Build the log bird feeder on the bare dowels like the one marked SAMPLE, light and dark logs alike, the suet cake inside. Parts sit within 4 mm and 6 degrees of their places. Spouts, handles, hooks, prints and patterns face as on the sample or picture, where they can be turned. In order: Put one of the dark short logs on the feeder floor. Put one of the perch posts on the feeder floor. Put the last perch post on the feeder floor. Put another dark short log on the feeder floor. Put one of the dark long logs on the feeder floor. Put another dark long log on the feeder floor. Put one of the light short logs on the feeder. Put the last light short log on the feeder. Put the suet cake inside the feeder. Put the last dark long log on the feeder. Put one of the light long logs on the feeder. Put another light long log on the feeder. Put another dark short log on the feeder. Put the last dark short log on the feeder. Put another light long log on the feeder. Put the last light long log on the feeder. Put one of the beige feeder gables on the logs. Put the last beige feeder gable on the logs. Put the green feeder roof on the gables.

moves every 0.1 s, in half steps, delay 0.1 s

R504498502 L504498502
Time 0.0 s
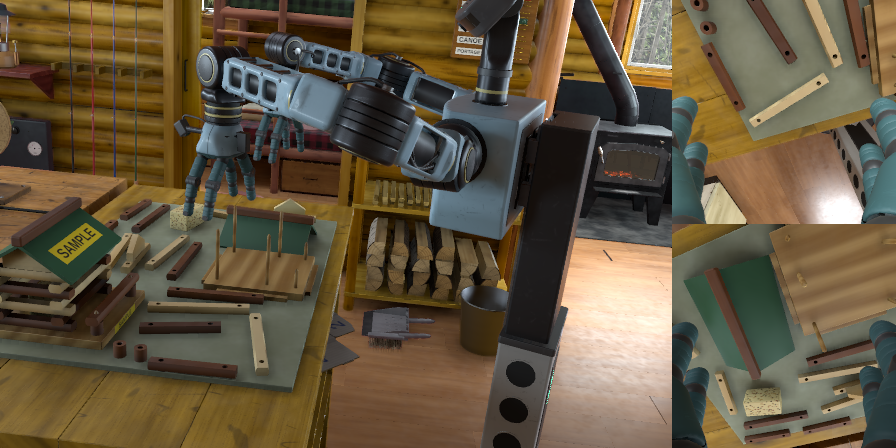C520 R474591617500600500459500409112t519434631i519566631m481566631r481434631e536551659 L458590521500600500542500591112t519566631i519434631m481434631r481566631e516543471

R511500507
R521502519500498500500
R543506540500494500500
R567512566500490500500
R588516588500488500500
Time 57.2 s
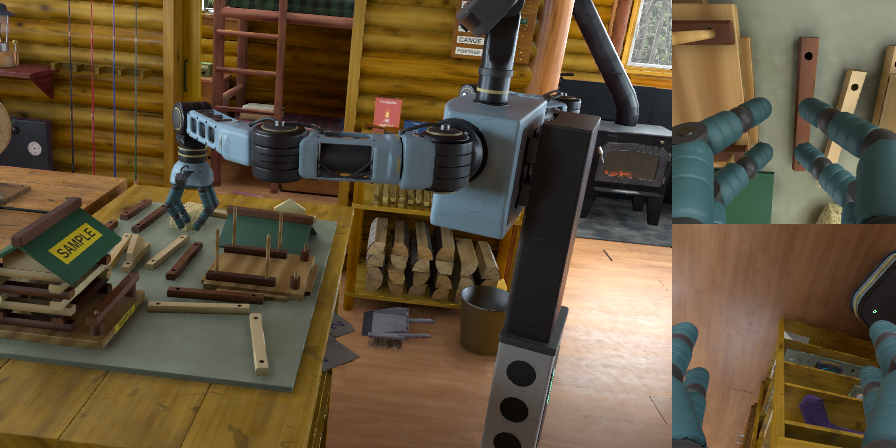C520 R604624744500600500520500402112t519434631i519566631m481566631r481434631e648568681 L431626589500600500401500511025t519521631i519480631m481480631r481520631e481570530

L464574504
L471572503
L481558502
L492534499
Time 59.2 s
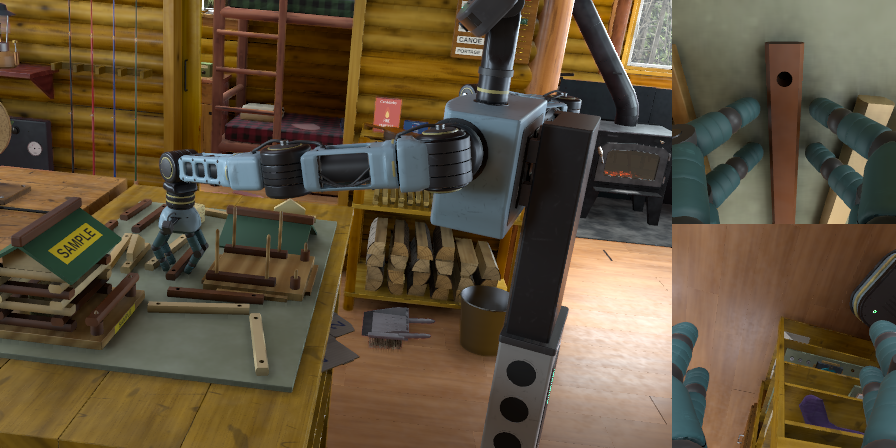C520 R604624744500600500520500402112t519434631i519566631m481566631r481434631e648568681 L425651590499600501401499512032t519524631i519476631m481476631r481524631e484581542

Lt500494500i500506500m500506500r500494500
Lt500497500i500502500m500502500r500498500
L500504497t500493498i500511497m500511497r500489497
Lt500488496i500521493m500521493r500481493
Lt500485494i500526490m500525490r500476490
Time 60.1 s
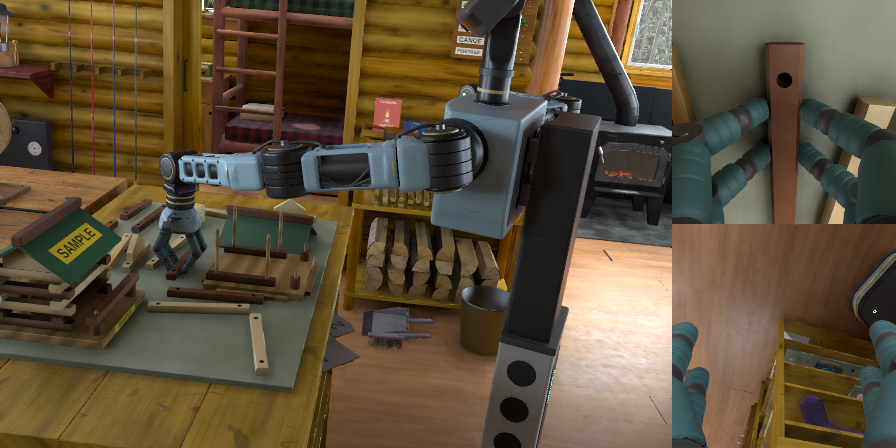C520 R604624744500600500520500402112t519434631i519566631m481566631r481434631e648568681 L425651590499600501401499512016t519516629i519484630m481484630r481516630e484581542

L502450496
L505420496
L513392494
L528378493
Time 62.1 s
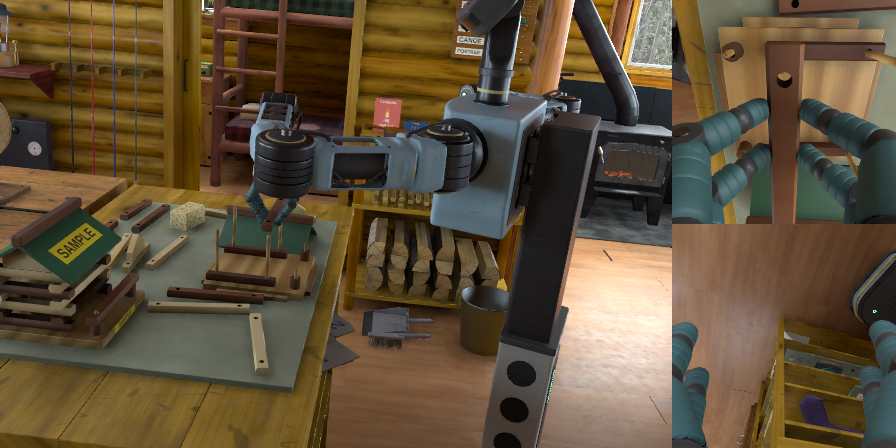C520 R604624744500600500520500402112t519434631i519566631m481566631r481434631e648568681 L475616580499600500400499509016t519516629i519484630m481484630r481516630e485568503

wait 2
L500500497
L500504497
L503510497
L503514497500502497500
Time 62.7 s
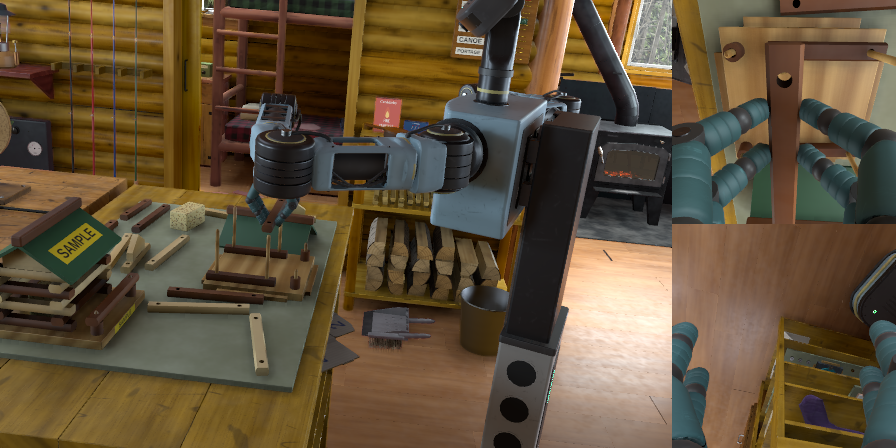C520 R604624744500600500520500402112t519434631i519566631m481566631r481434631e648568681 L475617580499600500400499509016t519516629i519484630m481484630r481516630e485568503

L503514497
L503514497
L502514496500500500500
L502516496
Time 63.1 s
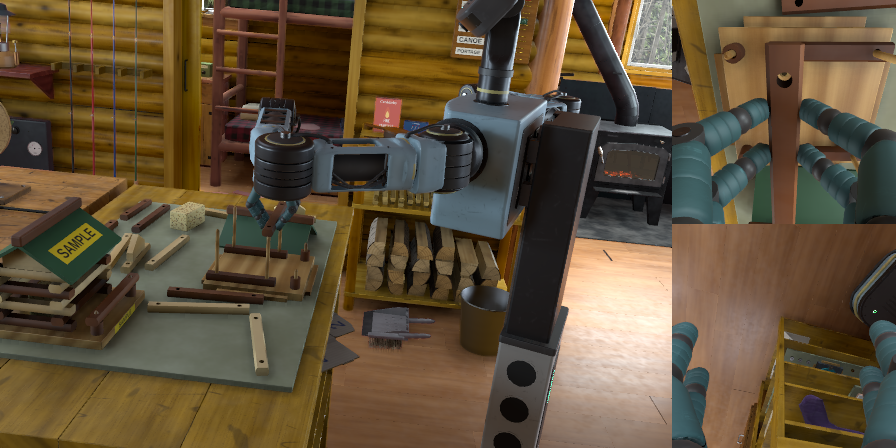C520 R604624744500600500520500402112t519434631i519566631m481566631r481434631e648568681 L476619580501600500400501510016t519516629i519484630m481484630r481516630e485569503

L502512496
L500508497
hold
hold
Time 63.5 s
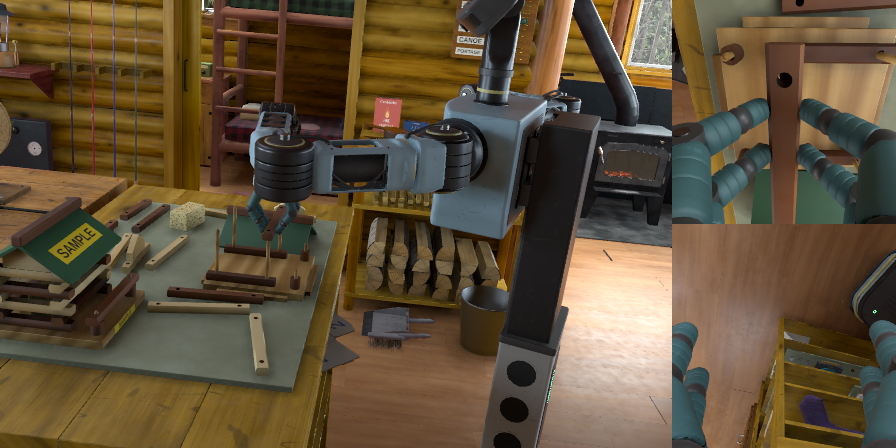C520 R604624744500600500520500402112t519434631i519566631m481566631r481434631e648568681 L476621580500600500400500510016t519516629i519484630m481484630r481516630e485570503

hold
L502512499
L503526497e500502500
L502548496
L500566497
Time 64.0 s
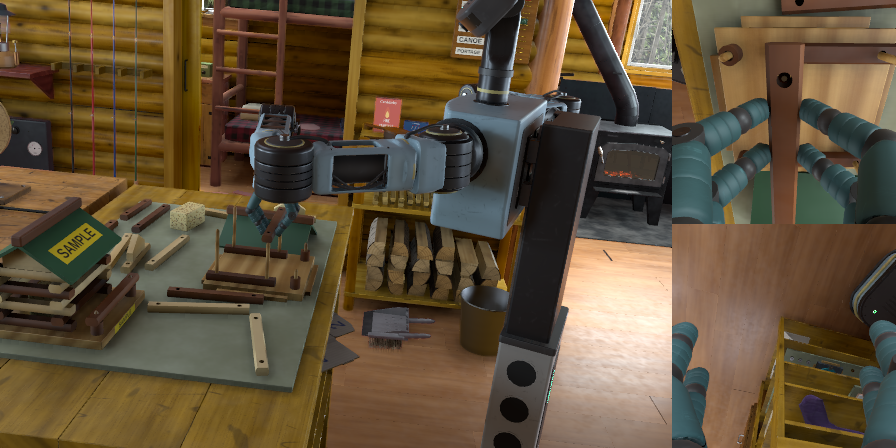C520 R604624744500600500520500402112t519434631i519566631m481566631r481434631e648568681 L476623580500600500400500510016t519516629i519484630m481484630r481516630e485570503

L500580497
L500584497
L502576496
L502564496501500502500
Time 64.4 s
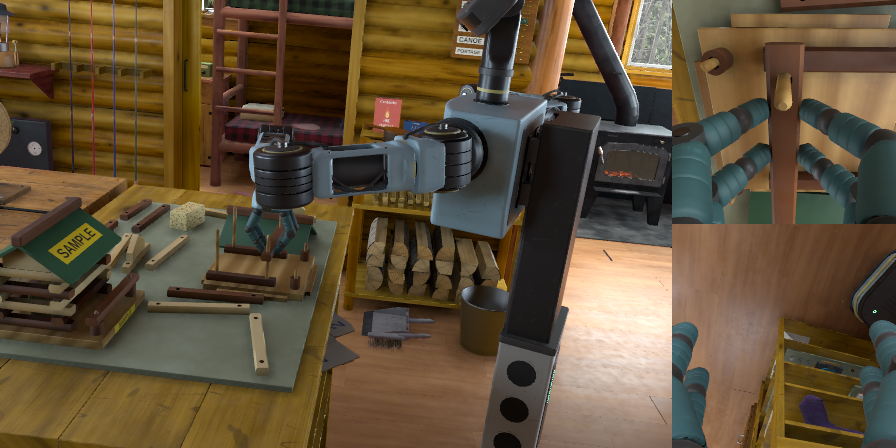C520 R604624744500600500520500402112t519434631i519566631m481566631r481434631e648568681 L475635580501600500400501510016t519516629i519484630m481484630r481516630e485575504

L503548497
L503532497
hold
hold
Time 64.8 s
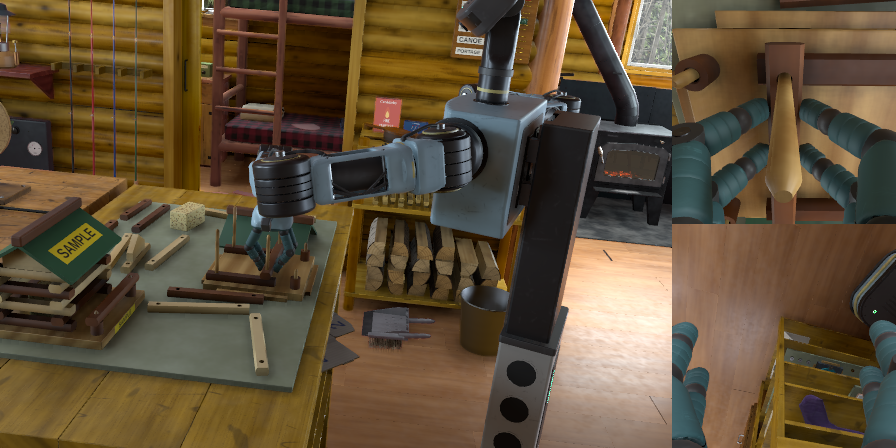C520 R604624744500600500520500402112t519434631i519566631m481566631r481434631e648568681 L476643580500600500400500510016t519516629i519484630m481484630r481516630e485577504

L500502497
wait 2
L500500497t500495498i500510496m500511496r500489496
L500496497t500501500i500501500m500501500r500501500
L500484497t500502500i500498500m500498500r500502500
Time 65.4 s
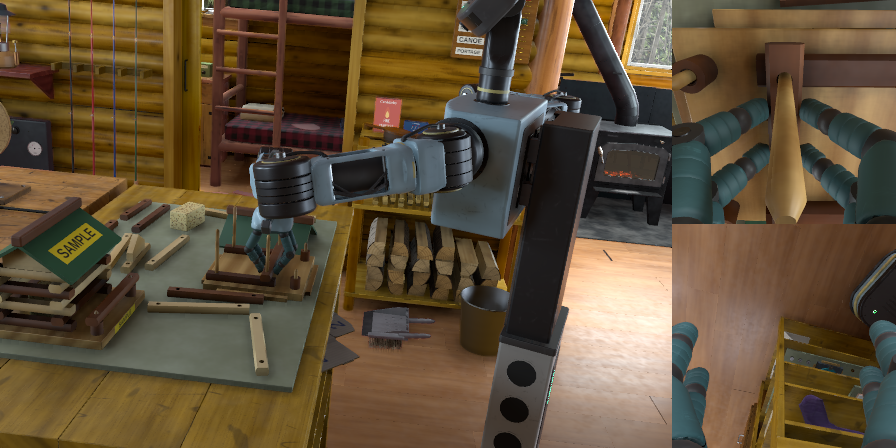C520 R604624744500600500520500402112t519434631i519566631m481566631r481434631e648568681 L476643580500600500400500510018t519517629i519483630m481483630r481517630e485577504

L500464497t500503500i500496500m500496500r500503500
L500428497500502500500r500502500
L496394495500506500500t500503500i500497500m500496500r500503500
L487372490500516500500t500503501i500497501m500496501r500503501
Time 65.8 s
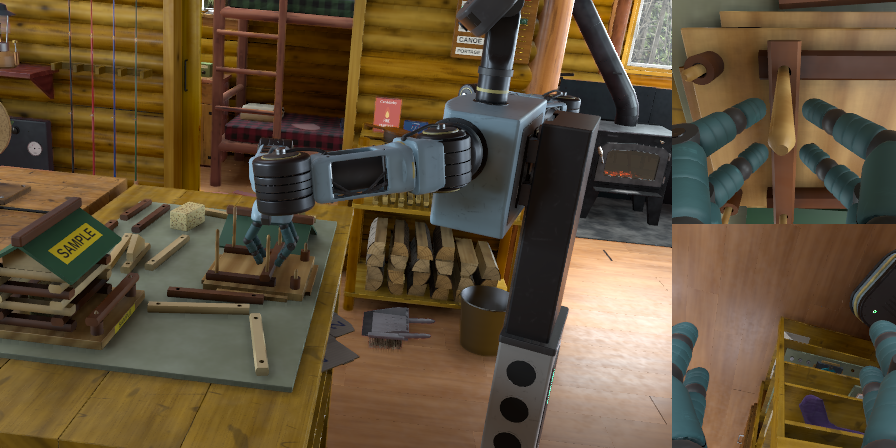C520 R604624744500600500520500402112t519434631i519566631m481566631r481434631e648568681 L475634580500600500401500511024t519520629i519480630m481480630r481520630e485574503

L476366483497526500500t500503501i500497501r500503501
L464380478497538500500i500497501r500503501
L457400473497546500500t500502501
L452424473497550500500m500499500e502466496
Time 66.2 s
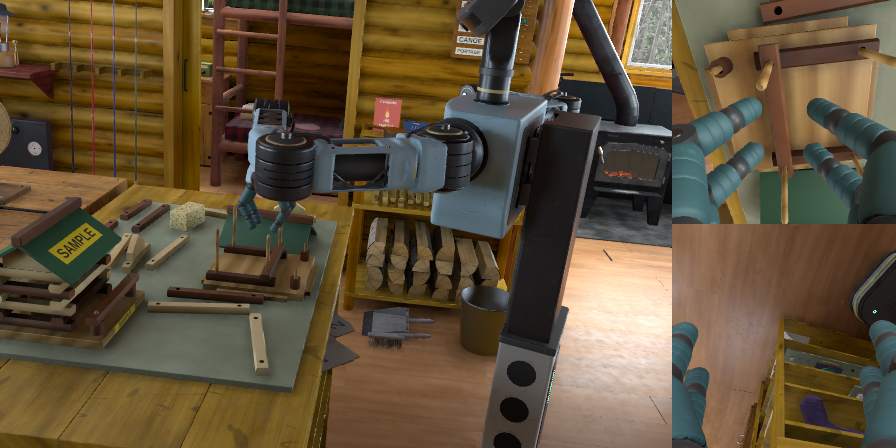C520 R604624744500600500520500402112t519434631i519566631m481566631r481434631e648568681 L469614577500600499405500531031t519524631i519477631m481477631r481523631e485568502

L450444471497552500500
L449462469496552501500m500499500
L449474469497554503500
L449484469497554503500
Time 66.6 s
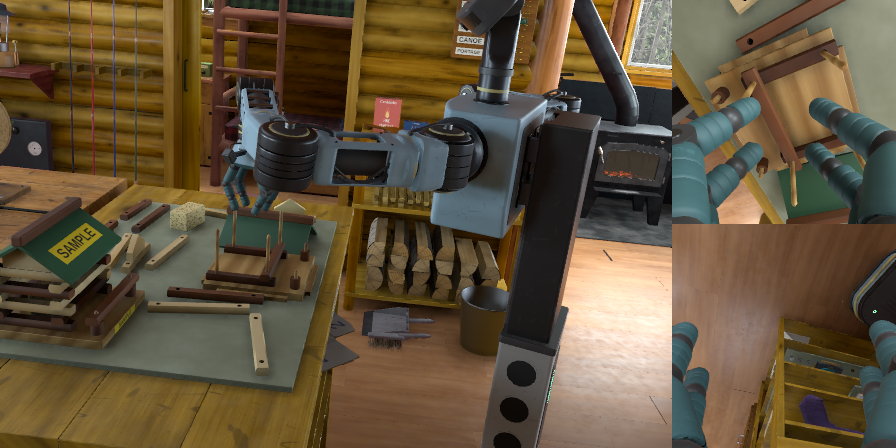C520 R604624744500600500520500402112t519434631i519566631m481566631r481434631e648567681 L462608573499600497415501553032t519524631i519476631m481476631r481524631e485564502

L449492469498554504500
L449500469498552504500
L449506469498552504500
L450514471497552503500
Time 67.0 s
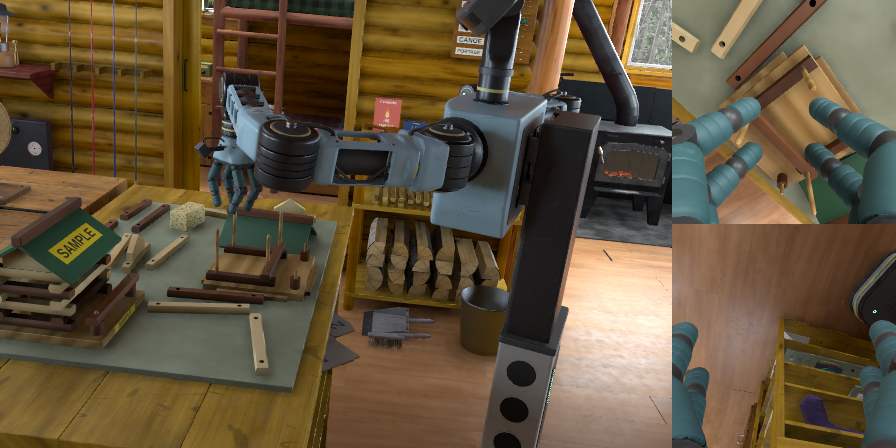C520 R604624744500600500520500402112t519434631i519566631m481566631r481434631e648567681 L454607569497600497434500575032t519524631i519476631m481476631r481524631e486564501

L450520471498554504500
L450526471498554504500
L449534469498554504500
L449542469500552503500
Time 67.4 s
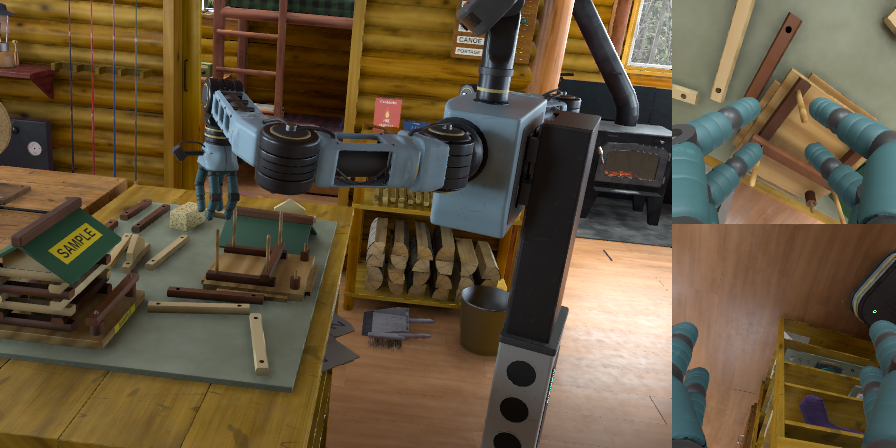C520 R604624744500600500520500402112t519434631i519566631m481566631r481434631e648567681 L446611565495600497459501591032t519524631i519476631m481476631r481524631e486565500

L449554469500552503500
L449568469501552504500
L452586470499552506500
L457606473499546506500
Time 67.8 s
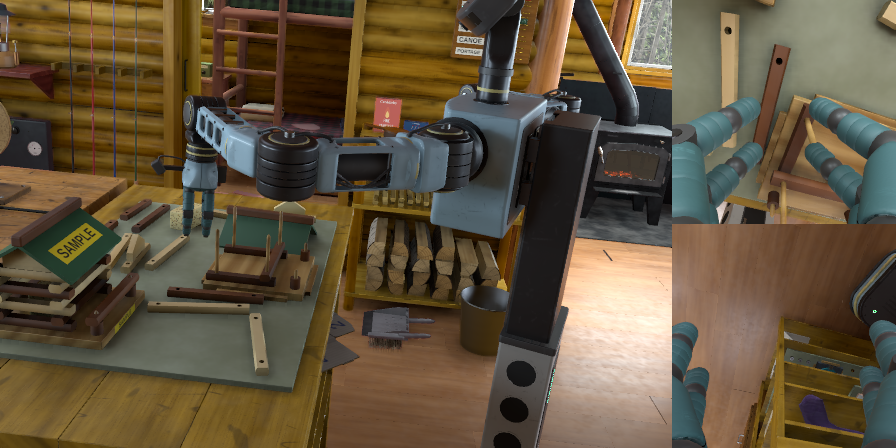C520 R604624744500600500520500402112t519434631i519566631m481566631r481434631e648567681 L437621561493600499486500599032t519524631i519476631m481476631r481524631e486569499

L467616478500538503500
L477604485500524503500
L490582490
L498550494501506502500
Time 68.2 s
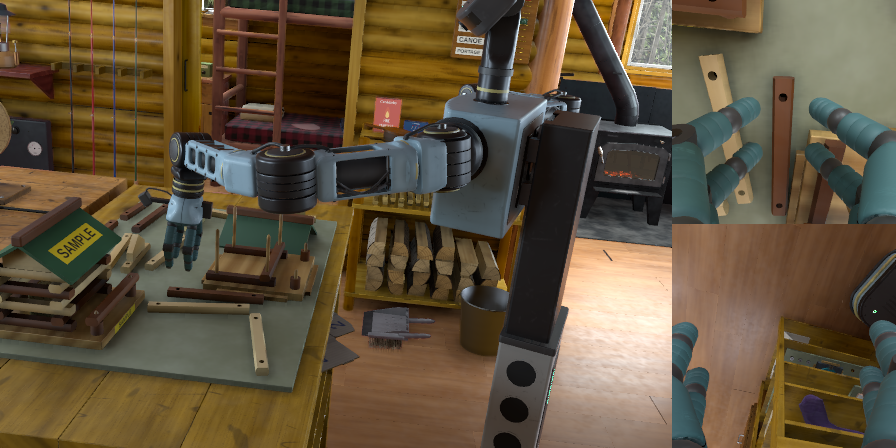C520 R604624744500600500520500402112t519434631i519566631m481566631r481434631e648567681 L433637558492600499502501600032t519524631i519476631m481476631r481524631e486574500

hold
hold
hold
hold
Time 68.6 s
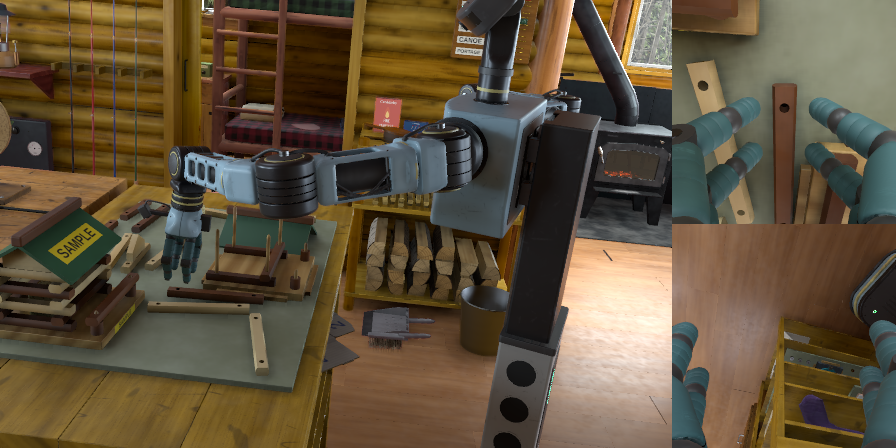C520 R604624744500600500520500402112t519434631i519566631m481566631r481434631e648567681 L433640558491600500503500600032t519524631i519476631m481476631r481524631e487575500

L502512499
L502526499
L502544499501500502500
L500554497
L500552497
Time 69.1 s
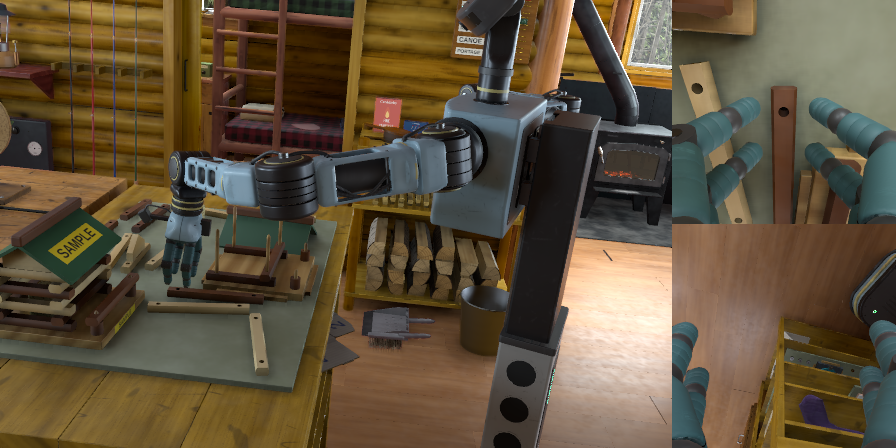C520 R604624744500600500520500402112t519434631i519566631m481566631r481434631e648567681 L433645558491600500503500600032t519524631i519476631m481476631r481524631e487577500

L500540497
hold
hold
L503504497
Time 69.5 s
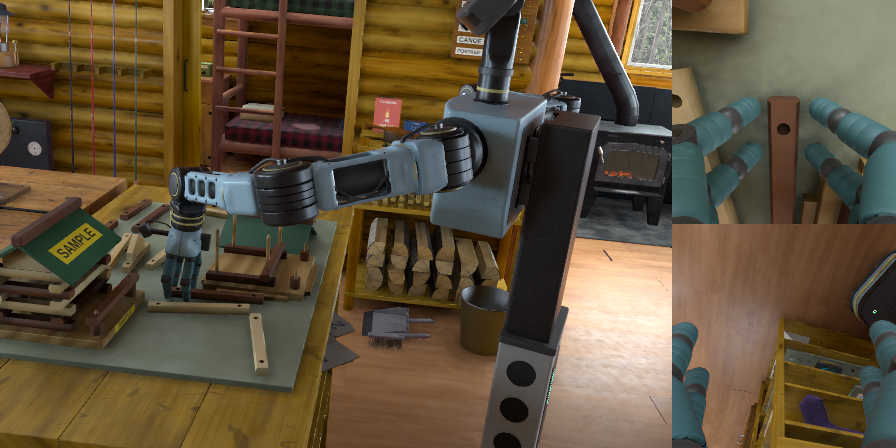C520 R604624744500600500520500402112t519434631i519566631m481566631r481434631e648567681 L433651558491600500503500600032t519524631i519476631m481476631r481524631e487579501

hold
hold
Lt500494500i500506500m500505500r500495500
Lt500497500i500502500m500502500r500498500
L500506497t500494498i500510497m500511497r500490497
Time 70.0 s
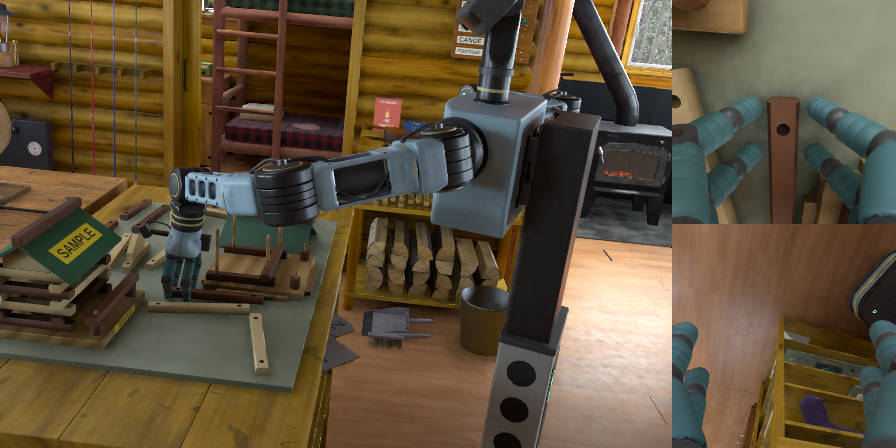C520 R604624744500600500520500402112t519434631i519566631m481566631r481434631e648567681 L433651558491600500503500600025t519521631i519479631m481476631r481523631e487579501

Lt500489496i500518493m500521493r500479493
Lt500485494i500523490m500527490r500474490
L502502499i500519492m500521492r500480492
L502492499m500519492
L502478499
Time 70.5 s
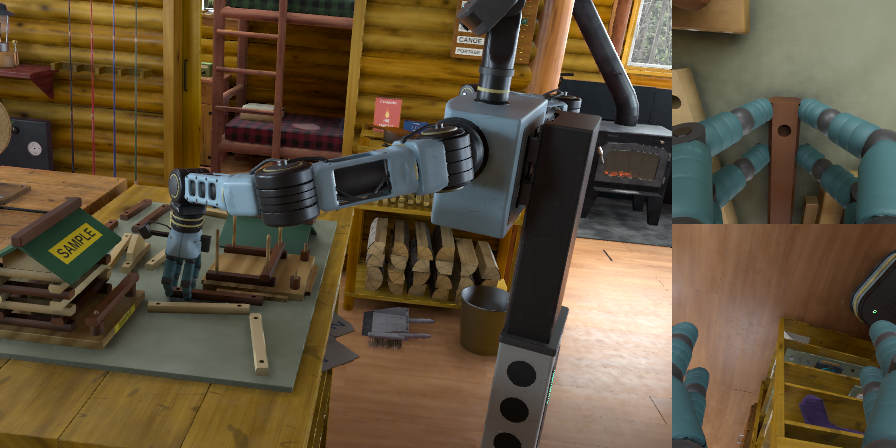C520 R604624744500600500520500402112t519434631i519566631m481566631r481434631e648567681 L433651558491600500503500600014t519516629i519486629m481483629r481516629e487579501

L502446499500498500500e500472490
L502412499500496500500
L506382501500492500500
L507362502500486500500
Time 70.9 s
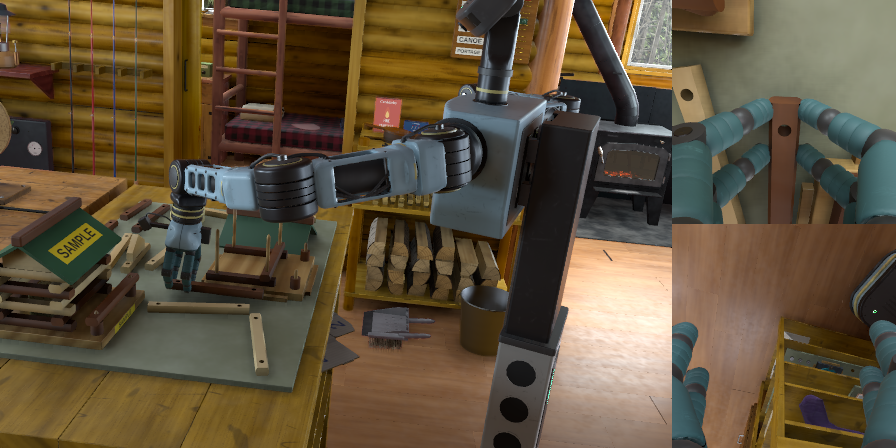C520 R604624744500600500520500402112t519434631i519566631m481566631r481434631e648568681 L433642558491600500502500600013t519516629i519486629m481483629r481516629e486575500

L511354507500476500500
L513354510502466499500
L519370513500458497500
L520390515500452497500
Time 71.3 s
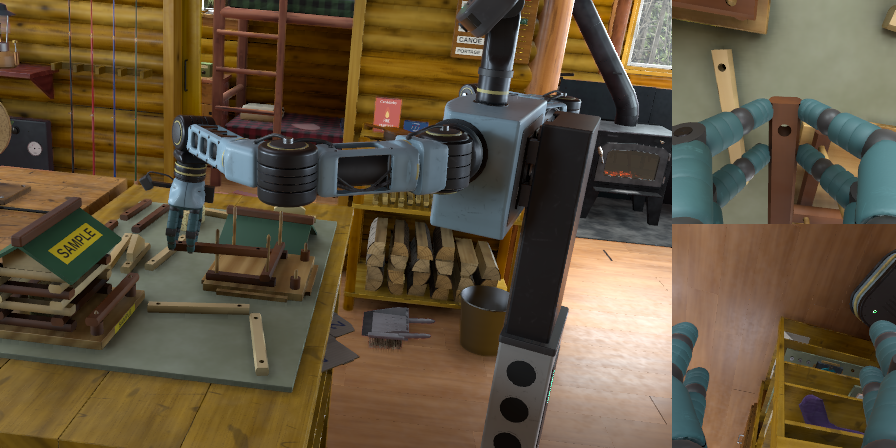C520 R604624744500600500520500402112t519434631i519566631m481566631r481434631e648568681 L434620560490600500489499599013t519516629i519486629m481483629r481516629e486568499

L521414516499448498500
L521434516500446500500
L520452518500446500500
L521464516500446500500
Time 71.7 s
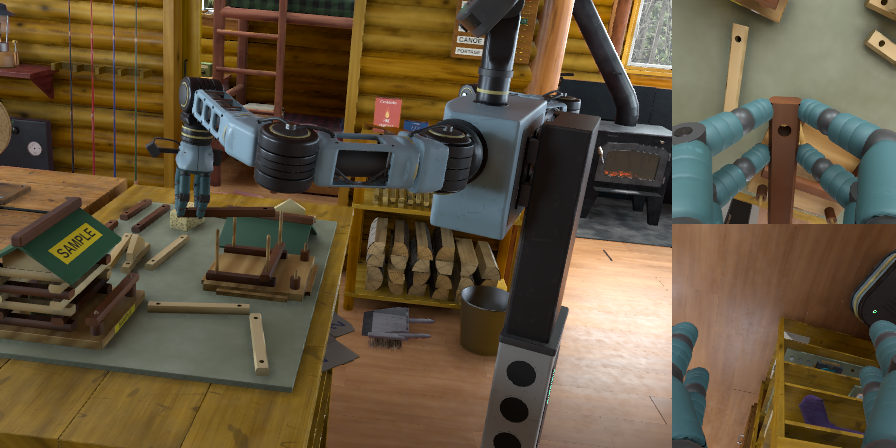C520 R604624744500600500520500402112t519434631i519566631m481566631r481434631e648568681 L437607562491600497462500593013t519516629i519486629m481483629r481516629e485564502

L520474518499446498500
L521482516499448498500
L521490516500448500500
L521496516500446500500
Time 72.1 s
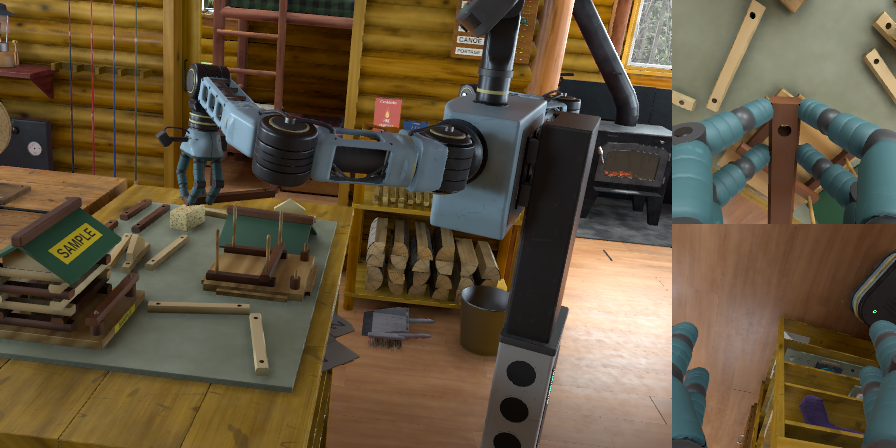C520 R604624744500600500520500402112t519434631i519566631m481566631r481434631e648568681 L440603566493600494434500575013t519516629i519486629m481483629r481516629e484562505

L521504516502446499500
L520508515502446499500
L520514515502446499500
L520518518500448500500e496500514
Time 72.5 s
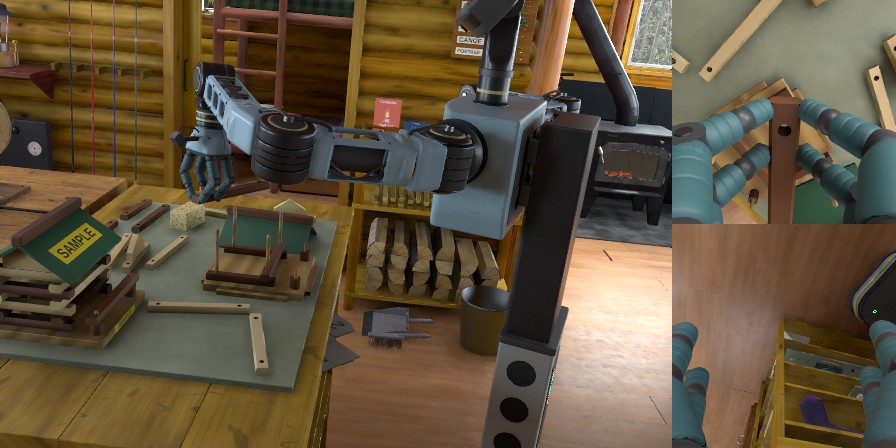C520 R604624744500600500520500402112t519434631i519566631m481566631r481434631e648568681 L443603568495600493417500556013t519516629i519486629m481483629r481516629e484563507

L520524518500448500500
L521528516500448500500
L520536515502448499500
L519542513502450499500
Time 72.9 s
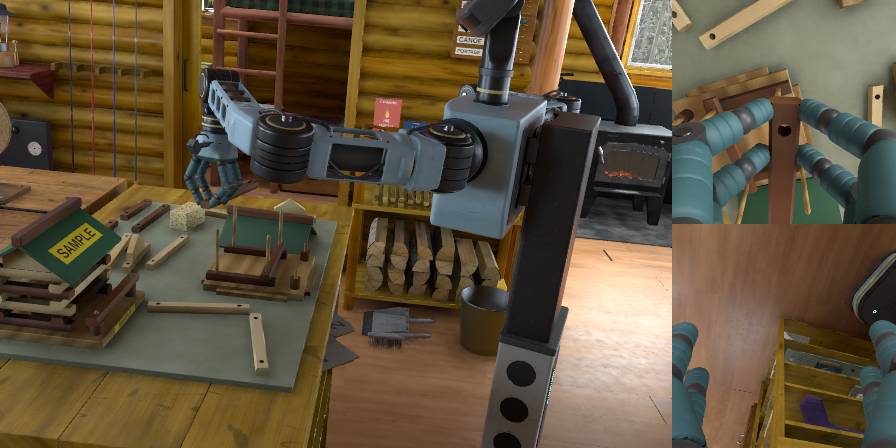C520 R604624744500600500520500402112t519434631i519566631m481566631r481434631e648568681 L446607571497600492405500530013t519516629i519486629m481483629r481516629e483564508

L515546511500462500500
L511546507500474500500
L507532502
L504518499
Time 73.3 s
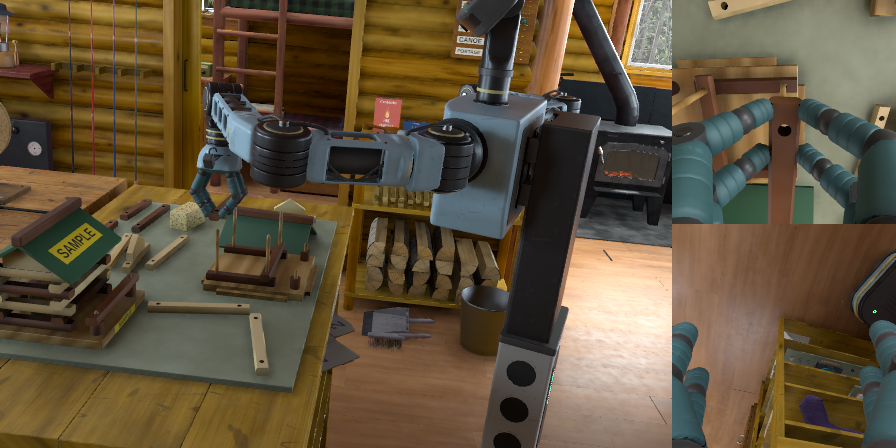C520 R604624744500600500520500402112t519434631i519566631m481566631r481434631e648568681 L448614573499600491401500511013t519516629i519486629m481483629r481516629e483566509

hold
hold
hold
L500500497
L500504497500496500500
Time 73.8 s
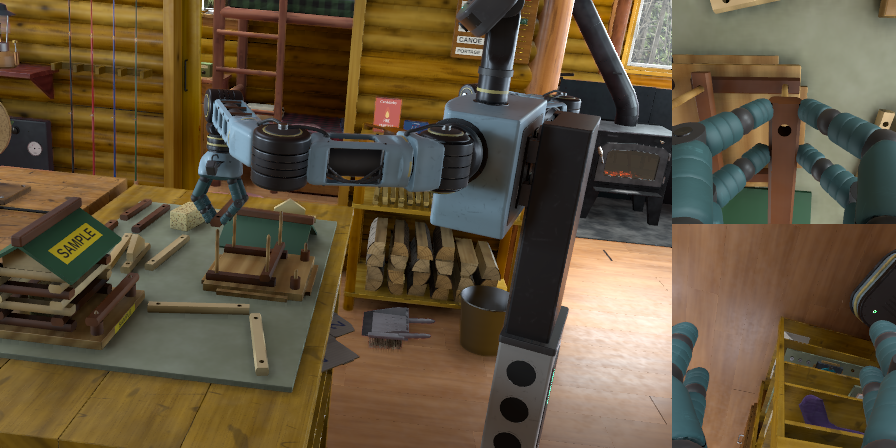C520 R604624744500600500520500402112t519434631i519566631m481566631r481434631e648568681 L449616573499600491400500509013t519516629i519486629m481483629r481516629e483567509

L499508496500494500500
L499512496501494502500
L499514496501496502500
L502514496
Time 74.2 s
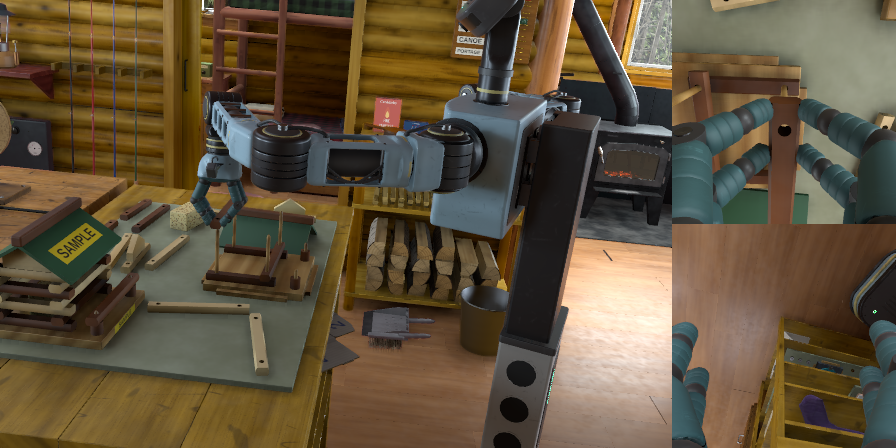C520 R604624744500600500520500402112t519434631i519566631m481566631r481434631e648568681 L448618573499600491400500506013t519516629i519486629m481483629r481516629e483567509

L502516496500498500500
L503516497
L500512497
hold
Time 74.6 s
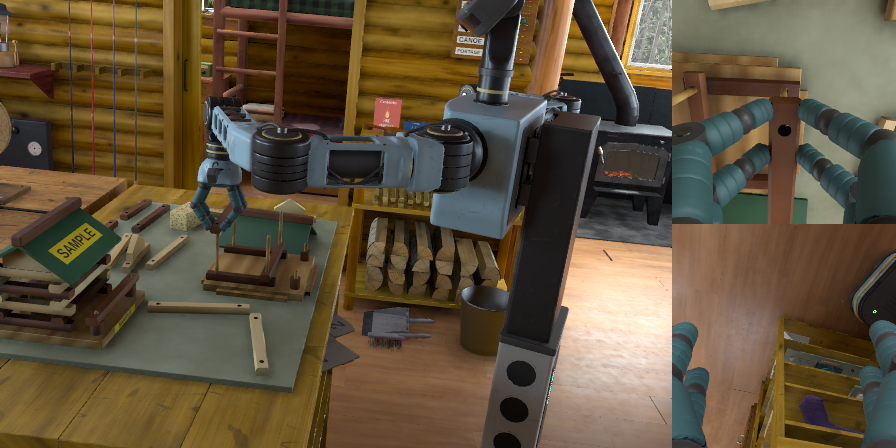C520 R604624744500600500520500402112t519434631i519566631m481566631r481434631e648568681 L448620573499600491400500505013t519516629i519486629m481483629r481516629e483568509

L500502497t500490497r500480491
hold
hold
L500512497
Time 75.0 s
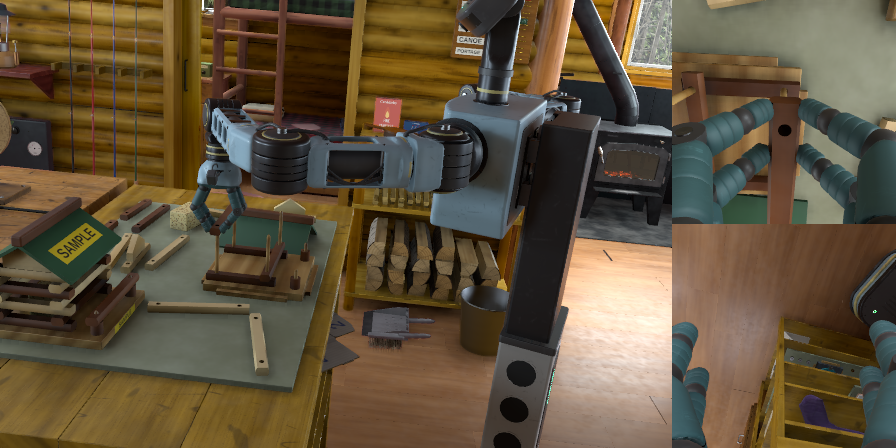C520 R604624744500600500520500402112t519434631i519566631m481566631r481434631e648568681 L448620573499600491400500505014t519516629i519486629m481483629r481516629e483569509

L500526497
L500550497
L502568496
L502582496
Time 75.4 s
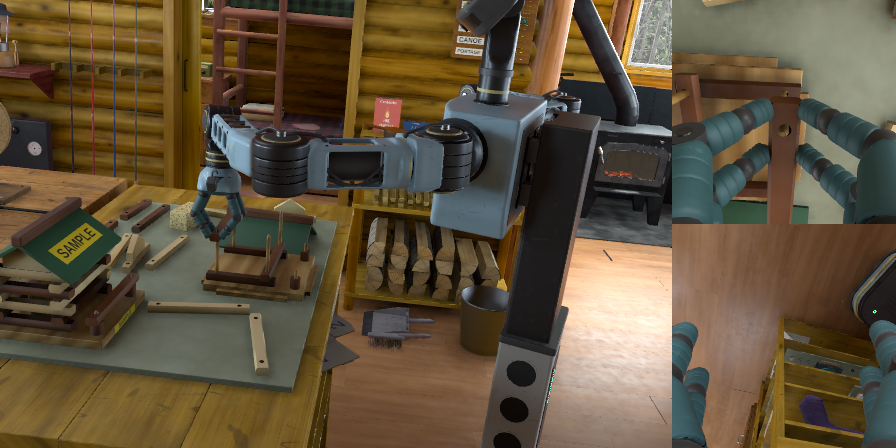C520 R604624744500600500520500402112t519434631i519566631m481566631r481434631e648568681 L448627573499600491400500505014t519516630i519486629m481483629r481516629e483571509

L502584496
L500576497
L503564497
L500546497
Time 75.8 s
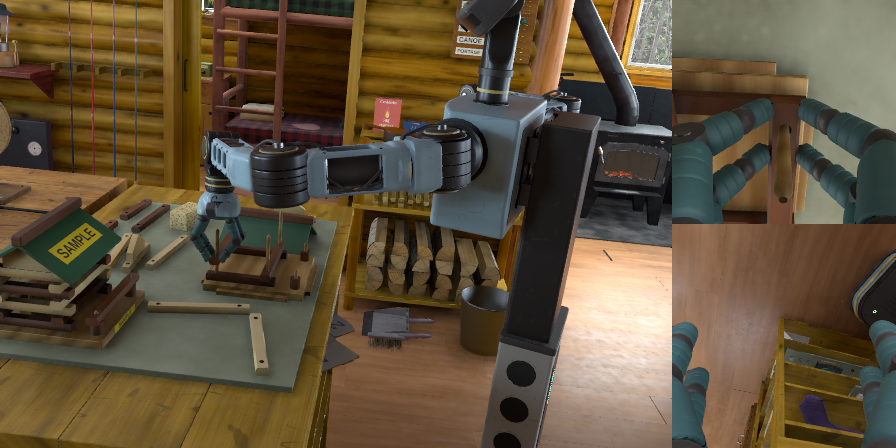C520 R604624744500600500520500402112t519434631i519566631m481566631r481434631e648568681 L448640573499600491400500505014t519516630i519486629m481483629r481516629e483576510

L503532497
hold
hold
L500502497
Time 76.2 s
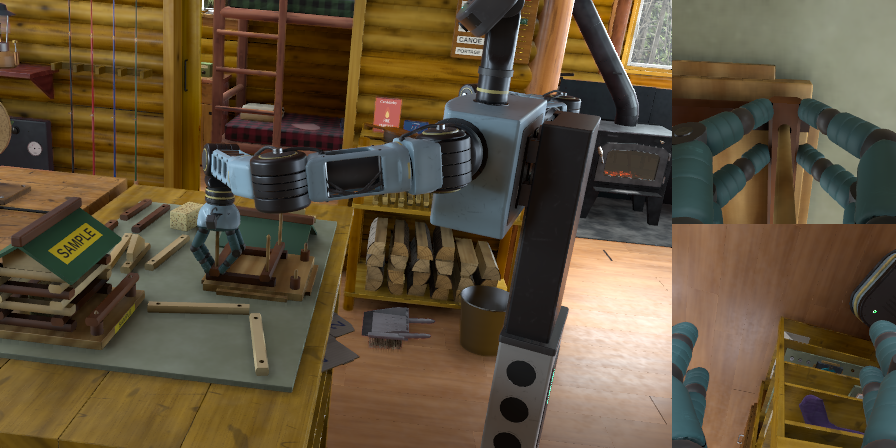C520 R604624744500600500520500402112t519434631i519566631m481566631r481434631e648568681 L448643573499600491400500505014t519516630i519486629m481483629r481516629e483577510

hold
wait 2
R500494497t500512500i500488500m500488500r500512500 Lt500495498i500509497m500510497r500490496
R500492497 L500496497t500501500i500501500m500501500r500501500
R500496497t500511500i500489500m500489500r500511500 L500484497t500502500i500498500m500498500r500502500
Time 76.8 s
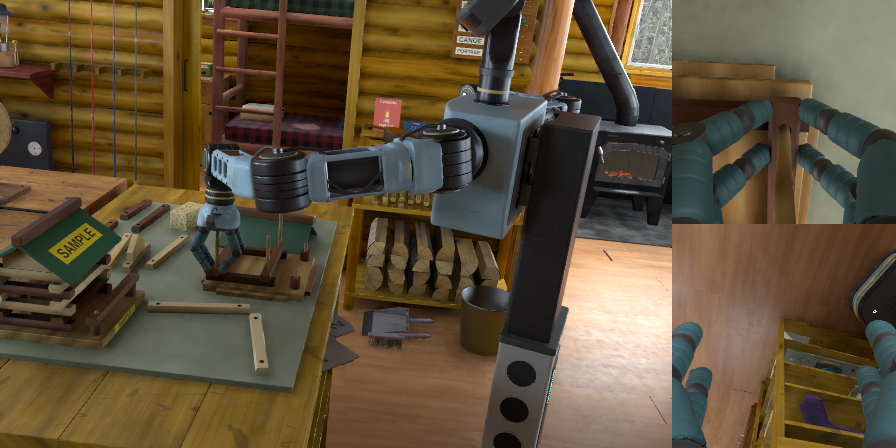C520 R604624744500600500520500402098t519443632i519558632m481558632r481442632e648568681 L448643573499600491400500505015t519517630i519485629m481483630r481516629e483577510

R500502497t500510499i500490499m500490499r500510499 L500466497t500504500i500496500m500496500r500504500
Rt500511500i500490500m500490500r500510500 L500432490503500500500
Rt500511500i500489500m500489500r500511500 L499402483t500503500i500495500r500503500
Rt500512500i500489500m500489500r500511500 L497378471506500501500t500503501i500495501m500497501r500503501
